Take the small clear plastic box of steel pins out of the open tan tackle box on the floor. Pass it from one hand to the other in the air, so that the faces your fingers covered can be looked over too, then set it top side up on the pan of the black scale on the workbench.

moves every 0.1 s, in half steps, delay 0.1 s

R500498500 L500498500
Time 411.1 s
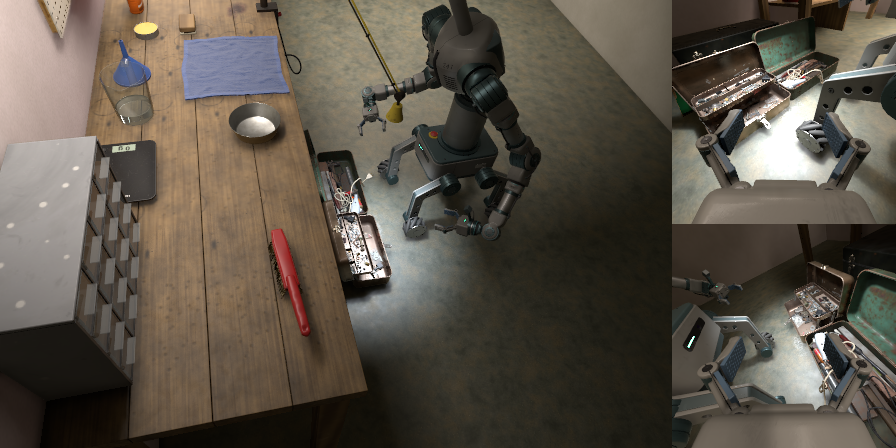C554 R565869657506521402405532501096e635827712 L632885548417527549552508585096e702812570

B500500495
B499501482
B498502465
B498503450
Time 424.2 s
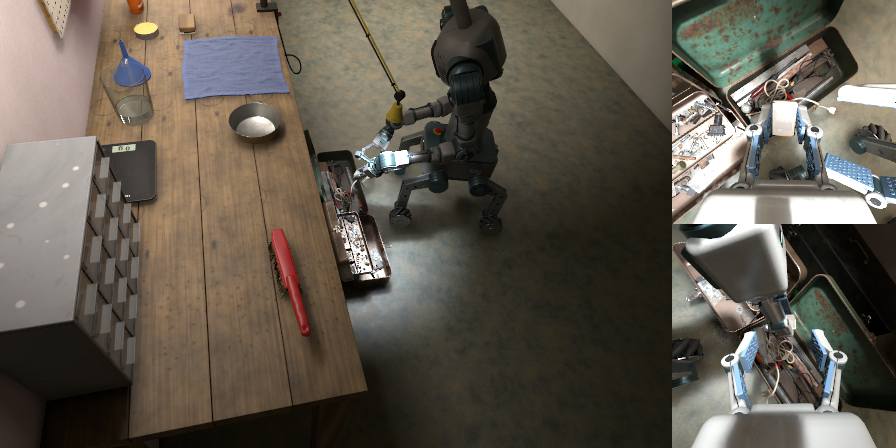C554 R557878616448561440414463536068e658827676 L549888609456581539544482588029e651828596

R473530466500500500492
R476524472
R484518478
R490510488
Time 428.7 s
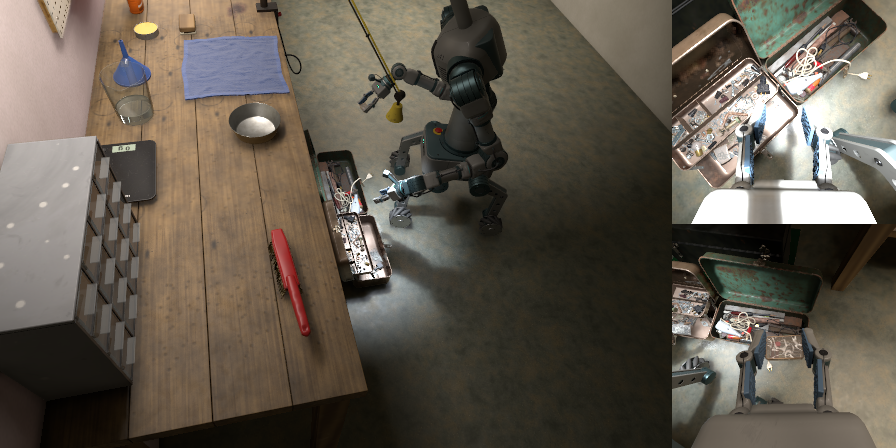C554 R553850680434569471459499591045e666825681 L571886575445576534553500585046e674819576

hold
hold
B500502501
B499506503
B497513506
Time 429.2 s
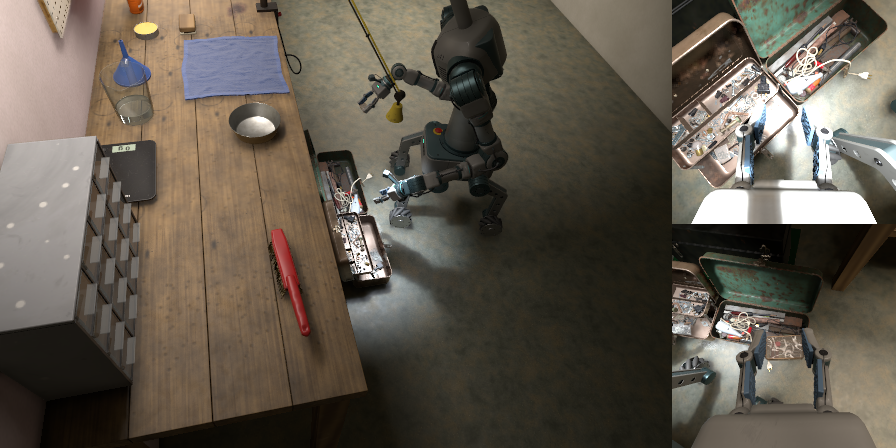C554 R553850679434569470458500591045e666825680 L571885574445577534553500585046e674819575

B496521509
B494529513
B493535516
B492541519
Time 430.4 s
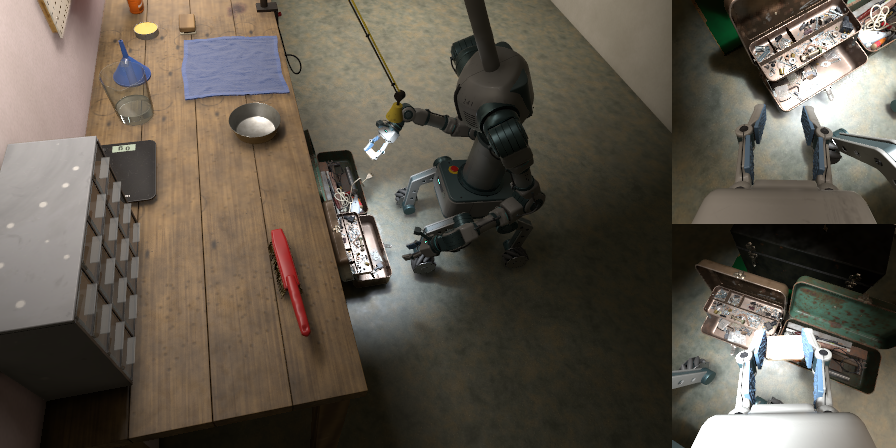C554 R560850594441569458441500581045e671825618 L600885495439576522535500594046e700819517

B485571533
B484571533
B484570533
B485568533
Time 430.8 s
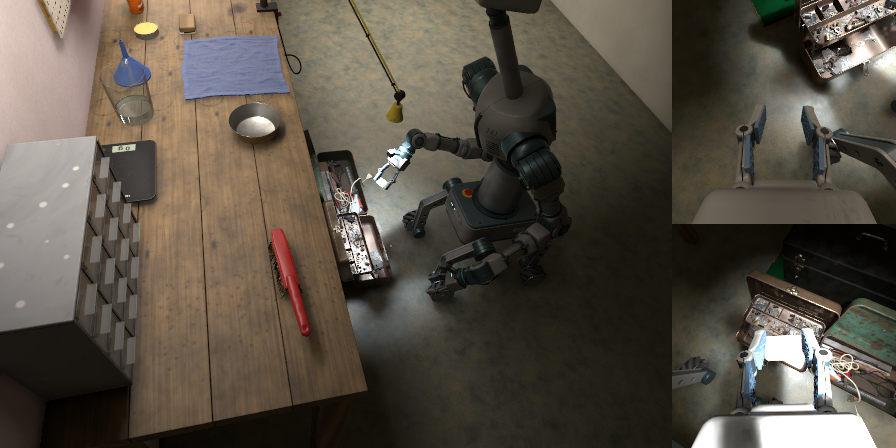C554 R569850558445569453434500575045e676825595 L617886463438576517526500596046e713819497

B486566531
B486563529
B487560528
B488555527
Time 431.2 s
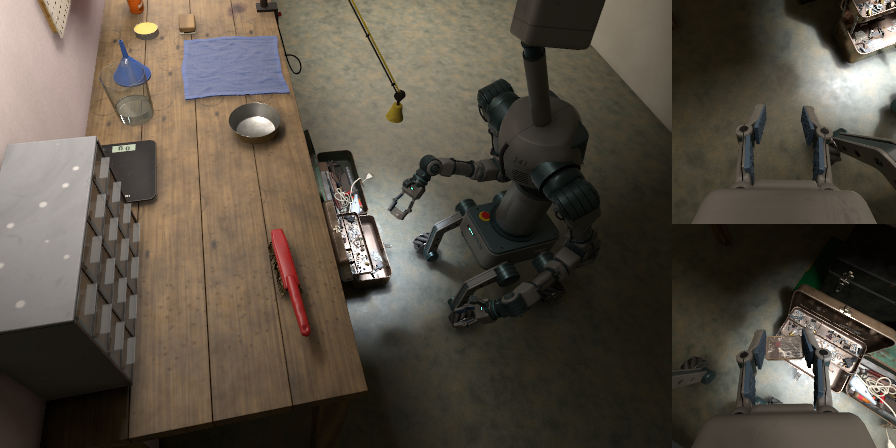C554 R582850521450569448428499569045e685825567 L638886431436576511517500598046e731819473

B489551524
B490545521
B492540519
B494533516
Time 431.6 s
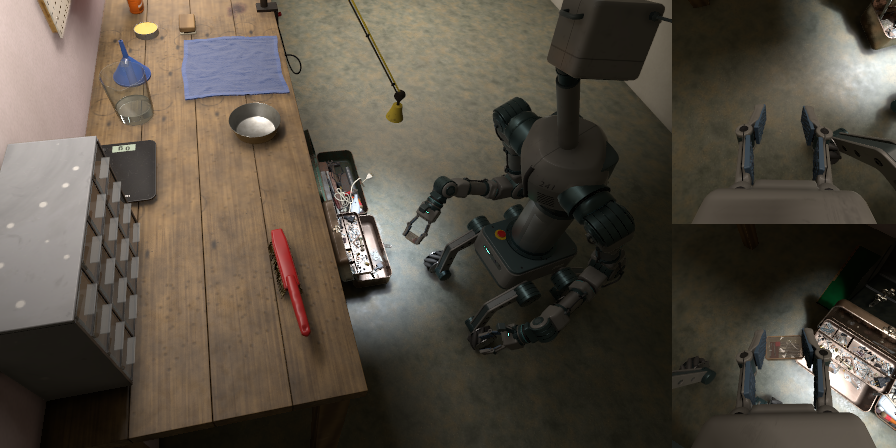C554 R593850494454569445423499564045e694825547 L656886408436576507510500599046e746819456

B495527512
B496520509
B497513506
B499506503
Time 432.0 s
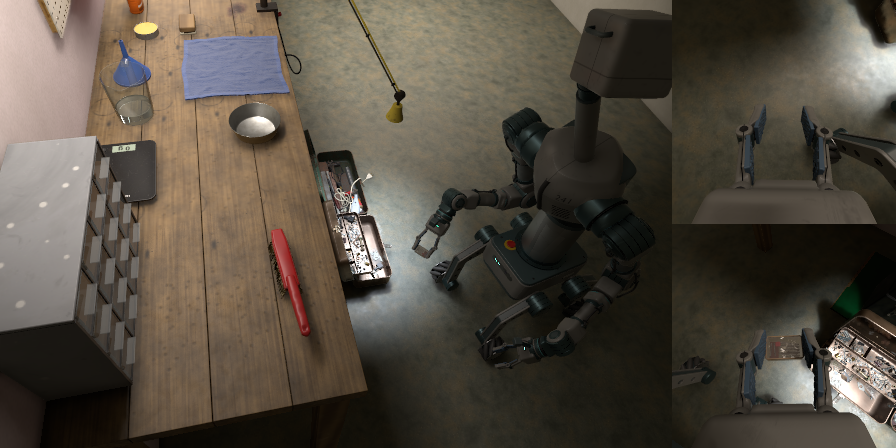C554 R600850481456569443421499561045e699825536 L665886397435576505507500600046e755819447

hold
hold
hold
hold
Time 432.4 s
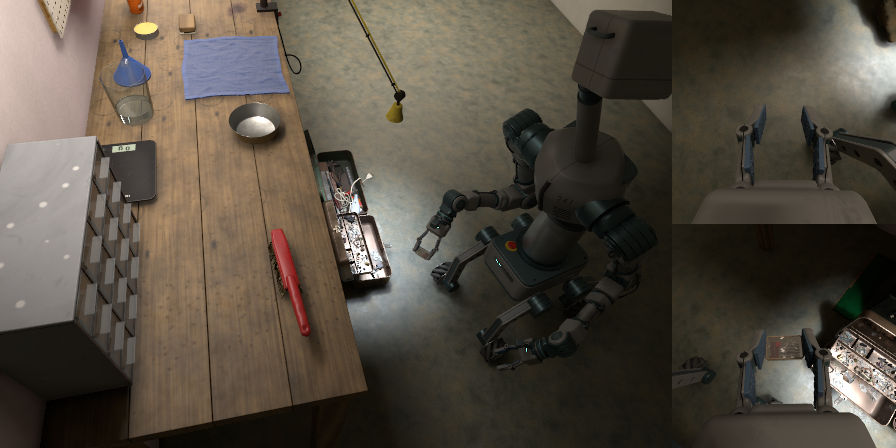C554 R600850480456569443421500561045e699826534 L666886396436576504507500600046e756819446

hold
R500496500 L500496500
R500490500 L498490499
R500482500e496490498 L498482499e494492503
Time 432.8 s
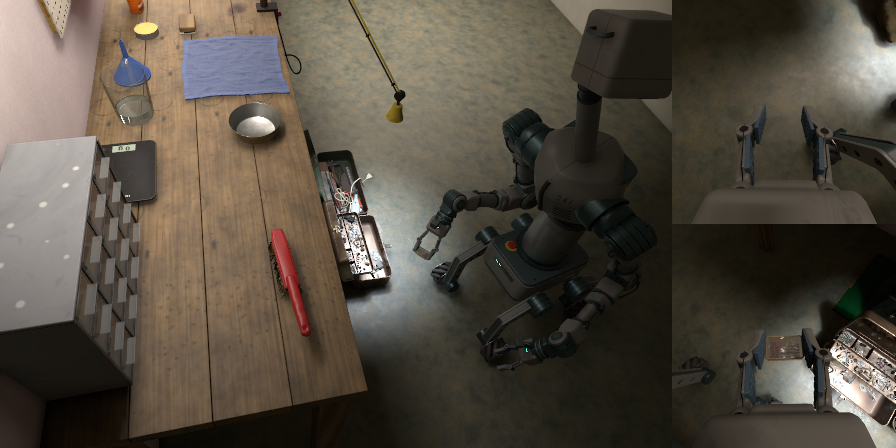C554 R600850480456569443421499561045e700825534 L666885396436576504507500600046e756819446

R498474499499500502500e496480500 L497474501499500502500e493484505
R499466502e496474500 L497466501e493478505
R501462503e498470499 L500464500e494474503
R500454500e496464498 L498456499e494470503
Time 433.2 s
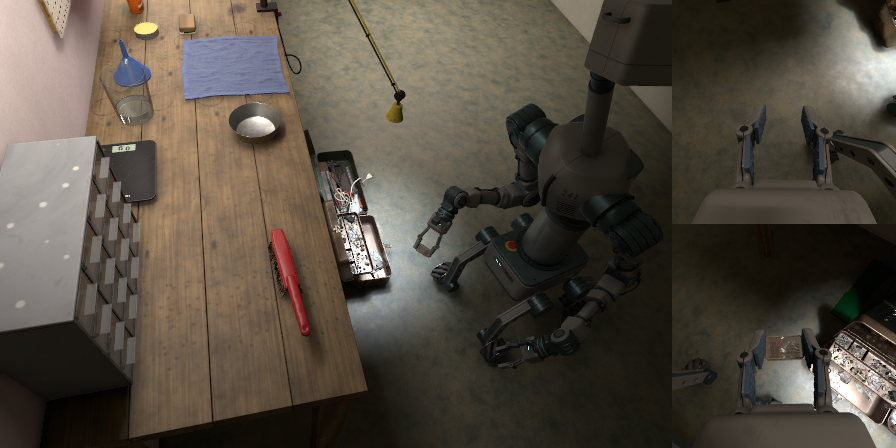C554 R600844480455569443421499561045e699822534 L665880396435576504507501600046e755816447

R500448500e495462497 L500448500e495466504
R500444500500500500500e496462495 L500442500500500500500e496464507
R501448503e497462496 L500446500e497464505
R501452503e498462499 L500452500e495466504
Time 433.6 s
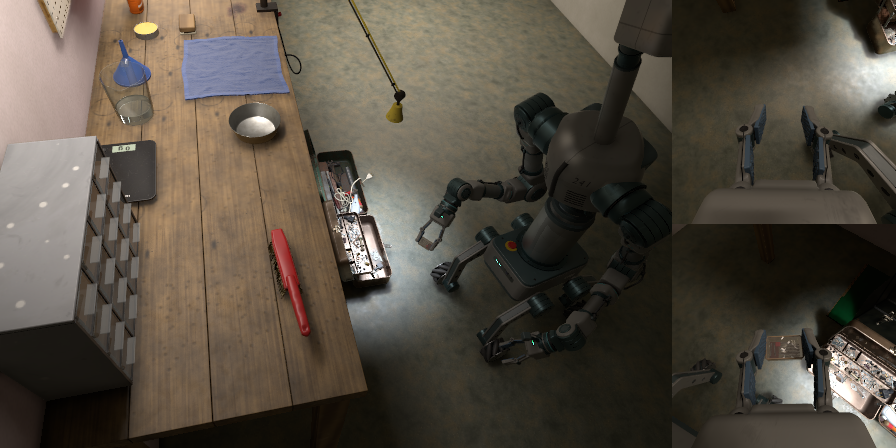C554 R599833479455568442421499561045e699814533 L665868395435576504507501600046e755809448

R499456502e498462499 L499456502e495466504
R500456500e498462499 L499456502e496464503
R502456501e498460499 L502456501e498464504
R501454503e498460499 L502454501e498464504
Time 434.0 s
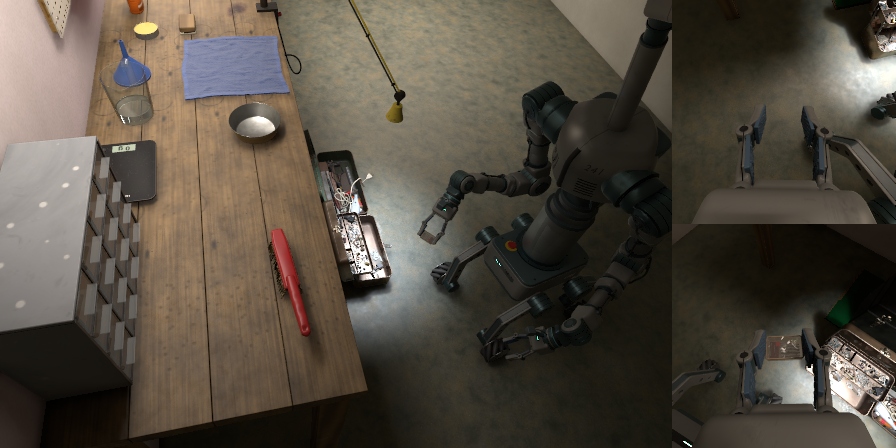C554 R600822479455568443421499561045e698803533 L665858395435576504507501600046e754799449

R501454503e498460499 L502454501e496464503
R502456501e498460499 L502456501e496464503
R500456500e498460499 L500454500e496464503
R500456500e497460501 L500456500e496462503
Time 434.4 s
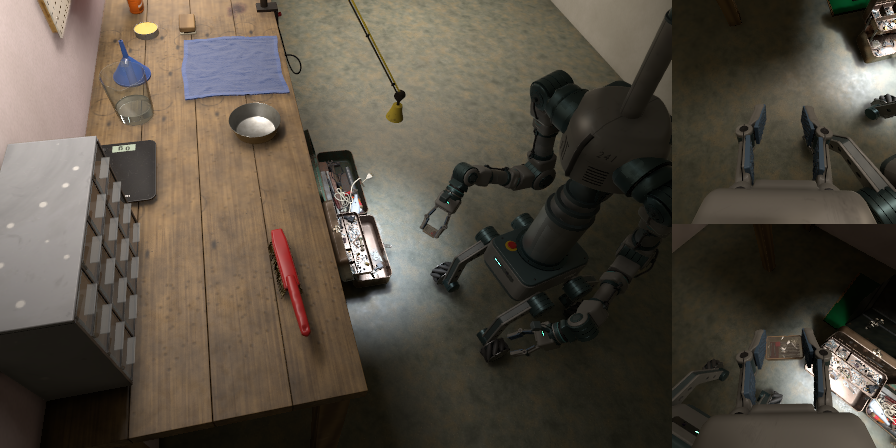C554 R600814479455568443421499561045e698796533 L665850396435576504507501600046e754793450

R501454503e499458502 L501456503e497462505
R501456503e500458500 L503456504e497462505
R502456501e498460499 L502454501e498462504
R502456501e500460500 L500456500e496462503
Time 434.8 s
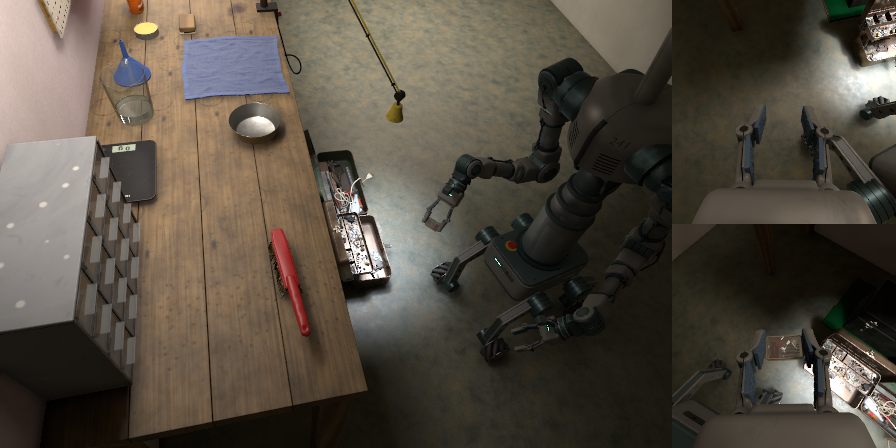C554 R600805480455568443421499561045e698787533 L665841396435576504507501600046e753784451

R502458501e500458500 L502458501e496462503
R502458501e500458500 L502456501e496462503
R502458501e499460502 L502458501e496462503
R501456503e497460501 L502456501e496462503
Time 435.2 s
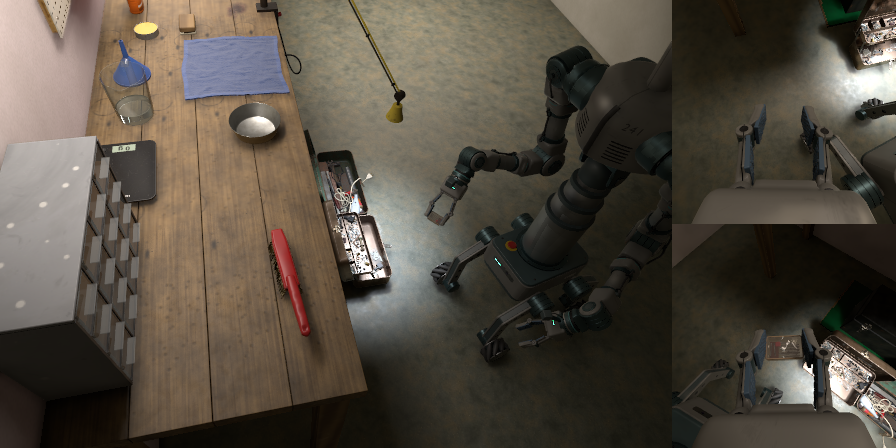C554 R600796479455569443421499561045e698778533 L665832396435576504507501600046e753776451

R501456503e498460499 L502454501e498462504
R502458501e498460499 L501456503e496462503
R502460501e498460499 L501460503e496462503
R501458503e498460499 L502458501e496462503
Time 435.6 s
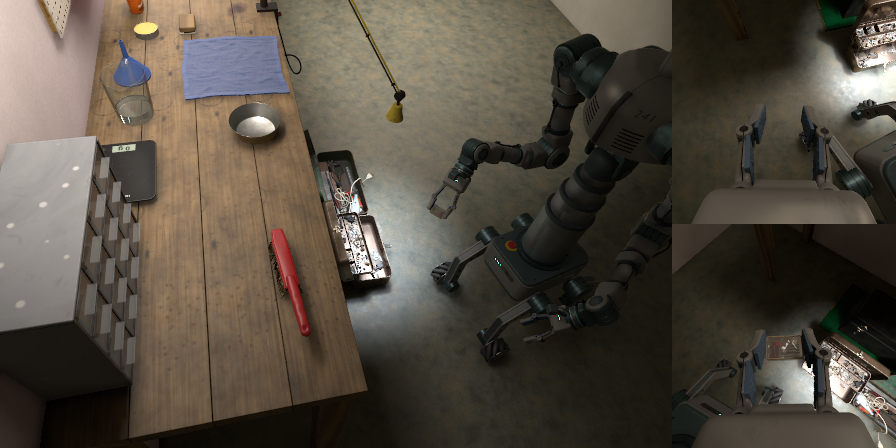C554 R600786479455569443421499561045e698767534 L665822396435576504507501600046e752766452

R501458503e498460499 L502458501e496462503
R502460501e497460501 L504460502e496462503
R502460501e497460501 L504460502e496462503
R502460501e498460499 L502460501e495462502
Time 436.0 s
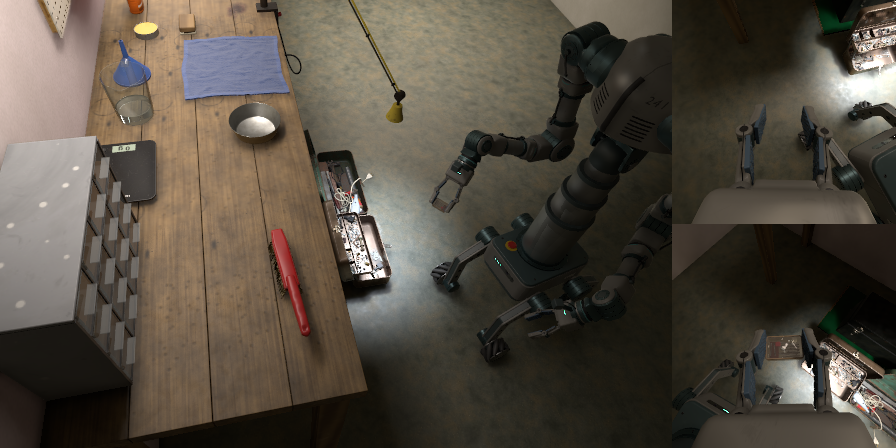C554 R600779480455569443421499561045e698761534 L665815396435576504507501600046e752759453

R501460503501500498500e498460499 L502458501501500498500e495462502
R501458503e498460499 L501458503e495460502
R501458503e499458502 L501458503e495460504
R502462501e501458503 L502462501e495460504
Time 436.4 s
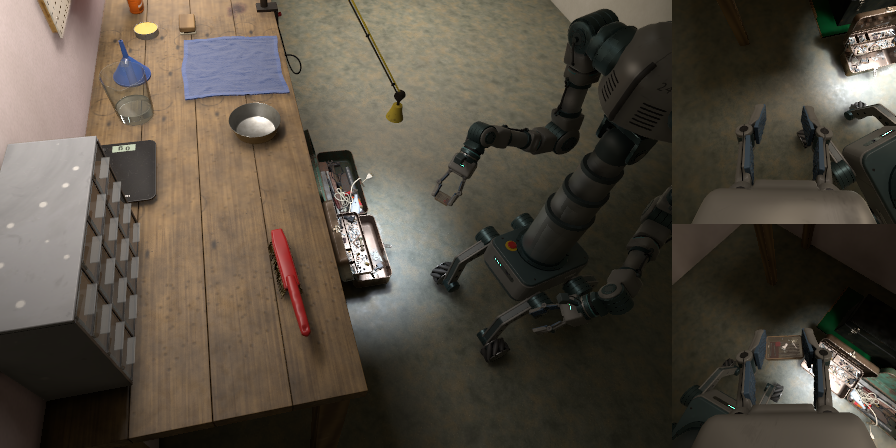C554 R600771480456569443420499561045e698752534 L666806396435576504507500600046e751751454

R502468501e501458503 L502468501e494460503
R502476501e501468503 L501474503e494470503
R503484504e502482501 L501482503e493482505
L502490501
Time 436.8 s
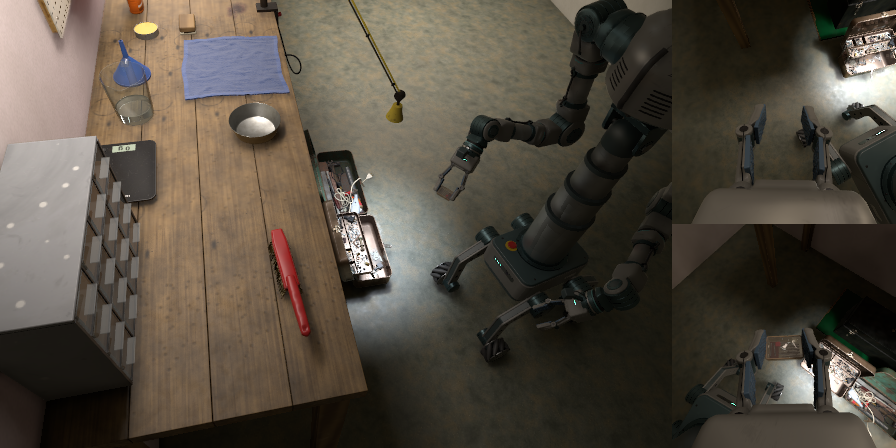C554 R600765480456569443420499561045e699744534 L666800396435576504507500600046e750743454

hold
hold
hold
R498492504
R494490508498502499500
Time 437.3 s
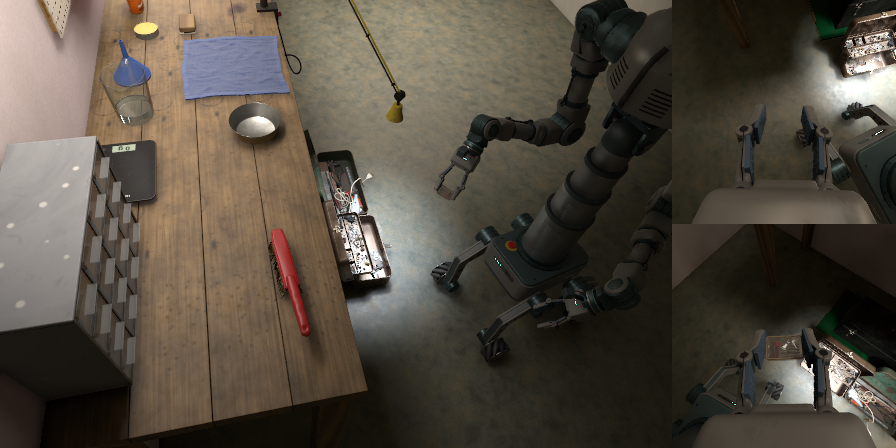C554 R600765480456569443421499561045e699743534 L666800396435576504507500600046e749742455

R482482518498506499500
R469472529499512502500
R455460542499516502500
R444450552498520504500
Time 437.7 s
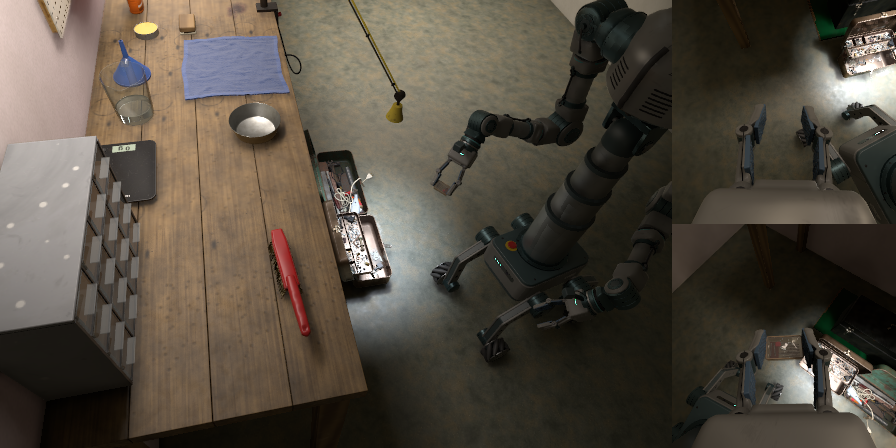C554 R596762483453569445423500564045e696743534 L666800396435576504507500600046e749742455

R434442561498524504500e453500496
R432440566498526504500e445500496
R430440565498526504500e440498494
R430440565500526504500e436496493
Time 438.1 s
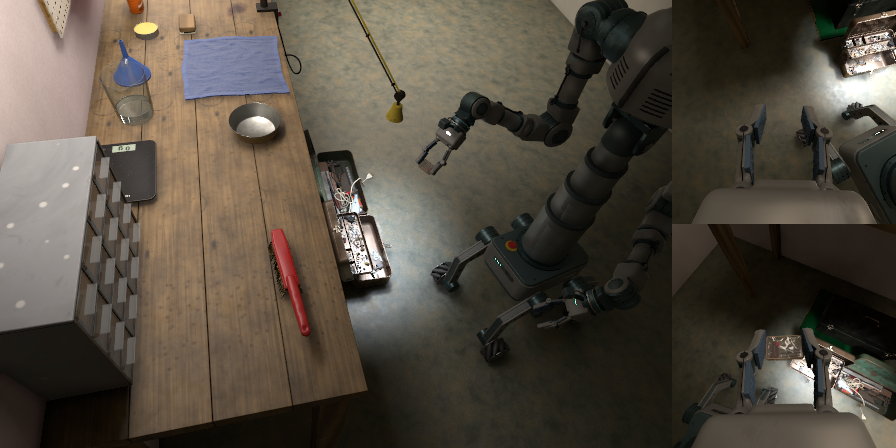C554 R582751496443567452435499576045e687743533 L666800396435576504507500600046e749742455

R430438565500526504500e433492494
R432438566498526504500e430488491
R432438566498526504500e429480467
R432440566499526502500e427476466
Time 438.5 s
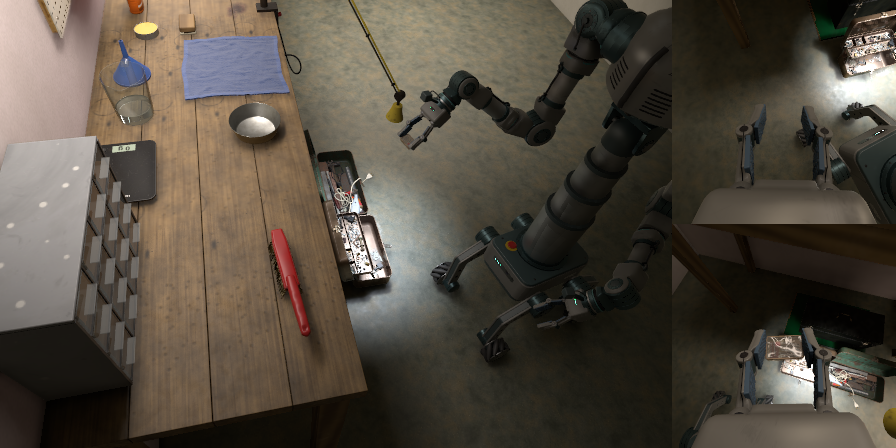C554 R567738509434565463451499587045e672742531 L666800396435576504507500600046e749742455

R431440563499526502500e425470466
R430438565500526504500e425464467
R432438566500526504500e426462477
R432438566500528504500e425454474
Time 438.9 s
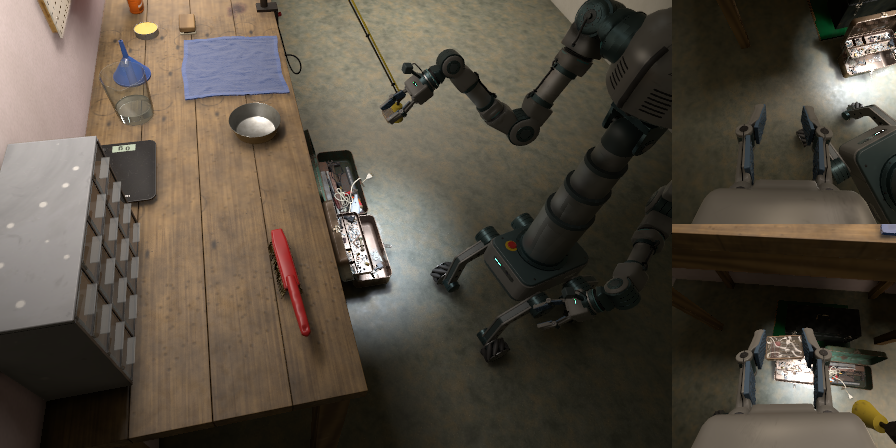C554 R551725523427564475468499595045e656735524 L666800396435576504507500600046e749742455

R433440564498528504500e424450476
R434440562498526504500e425444474
R436442561500524504500e431442482
R442446555501522503500e438438481
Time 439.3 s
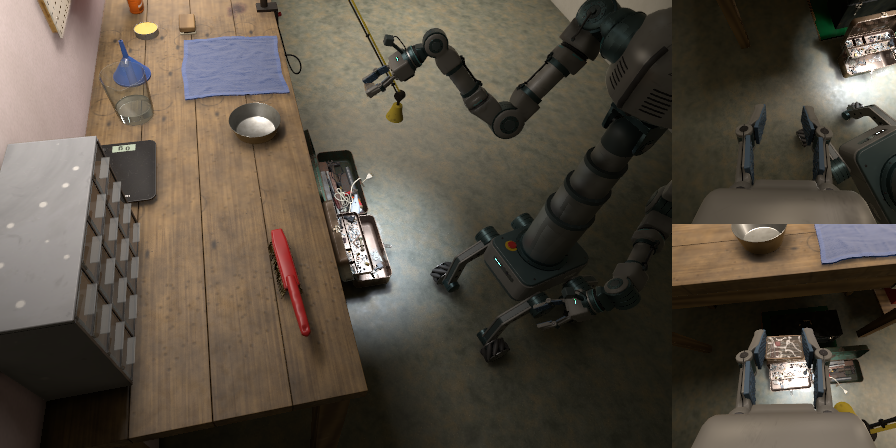C554 R536713538422562489487500599045e639725520 L666800396435576504507500600046e749742455

R454454546501518503500e449446485
R465464532501514503500e464458488 L502498501
R479478518501510503500e480470487
R491488509e490480485
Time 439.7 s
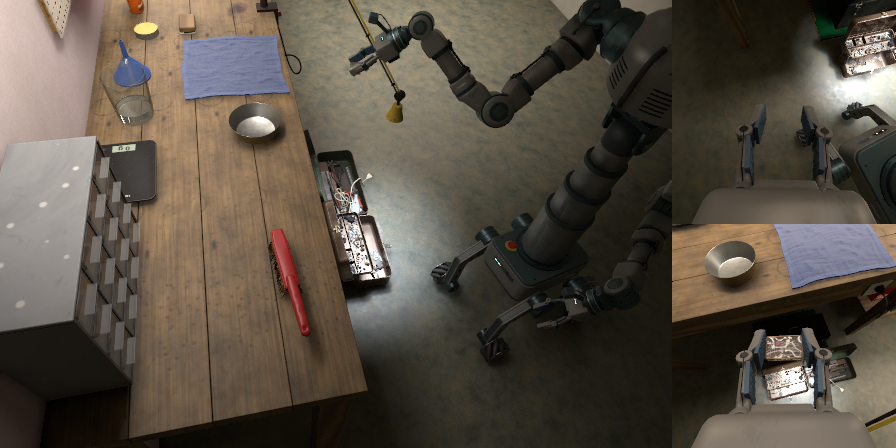C554 R525704548420561500500501600045e628713517 L666800396435576504507500600046e749742455

hold
hold
R503496499
hold
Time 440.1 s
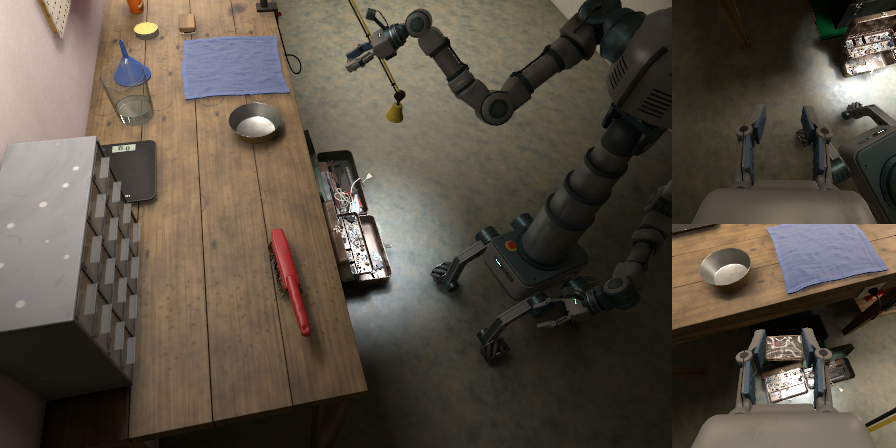C554 R523703549420560502502500600045e626711515 L666800396435576504507500600046e749742455

hold
hold
R504496500
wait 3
B502500500
B507500501
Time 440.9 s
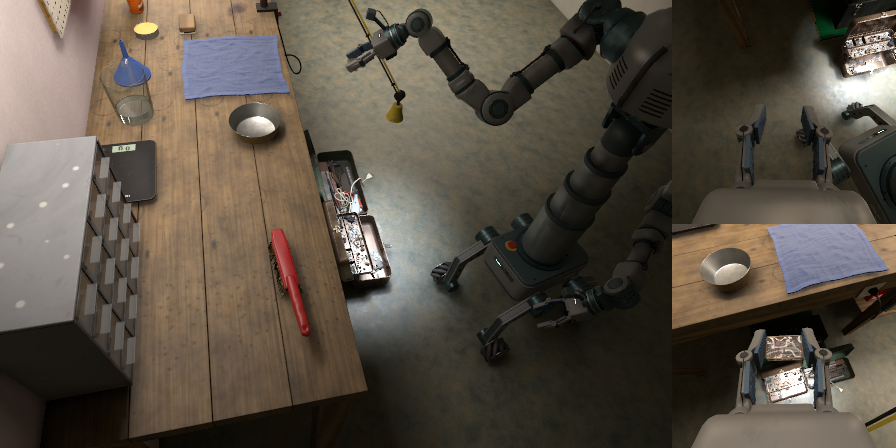C554 R523703549420560502502500600045e627711515 L666800396435576504507500600046e749742455

R501496498 B515500503
B524500504
B532500505
B540500505
